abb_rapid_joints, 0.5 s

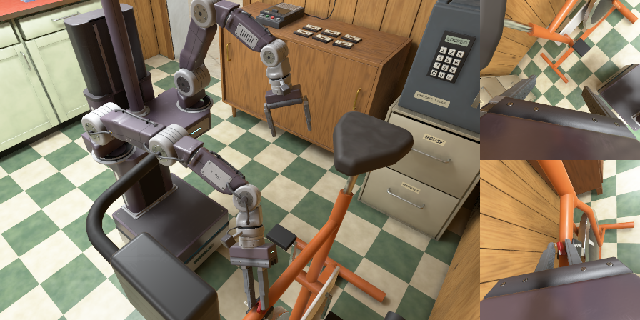R joints -6 75 36 -45 46 111, 724 -251 699, 51 -46 -73, -86 -29 -42, 26. L joints 6 15 102 0 45 116, 487 231 844, 32 3 -95, -80 -52 -29, 110. Torso joints 439. Camera 932 -560 1507, -48 57 -67, 77 64 -1
T_ROB_R: MoveAbsJ [-6.0,74.9,36.0,-44.6,46.3,110.9], vmax, fine, tool0;
T_ROB_R: g_MoveTo 26.1;
T_ROB_L: MoveAbsJ [5.9,14.5,102.0,0.0,44.8,116.0], vmax, fine, tool0;
T_ROB_L: g_MoveTo 109.5;
Set_torso [439.3];

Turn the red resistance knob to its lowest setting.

T_ROB_R: MoveAbsJ [-6.0,74.9,36.3,-45.5,46.0,111.6], vmax, fine, tool0;
T_ROB_R: g_MoveTo 0.1;
T_ROB_L: MoveAbsJ [5.8,14.5,102.0,0.0,44.8,116.0], vmax, fine, tool0;
T_ROB_L: g_MoveTo 110.0;
